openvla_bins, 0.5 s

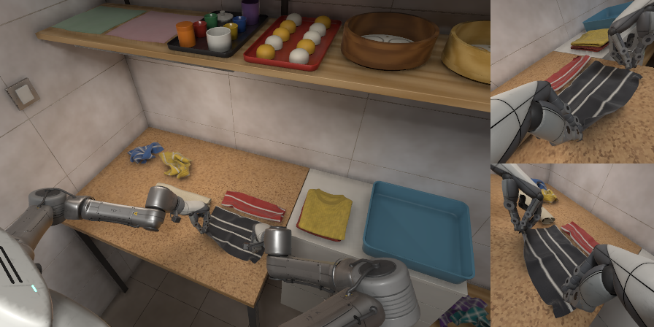R 32 300 1065, -19 75 64, -8 -66 75, 0, tips 17 43 134, 26 53 135, 7 54 135, -11 44 70. L -156 246 1138, 18 84 51, -77 44 -46, 0, tips 16 -38 136, 24 -47 133, 9 -53 136, -11 -46 60. Base. Camera 1806, -5 -72 -69

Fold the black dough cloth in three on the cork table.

122 132 126 132 167 134 93 126 109 129 129 146 129 128 146 128 128 128 129 128 128 128 128 128 128 0 128 128 128 128 128 128 128 128 128 128 128 128 128 128 128
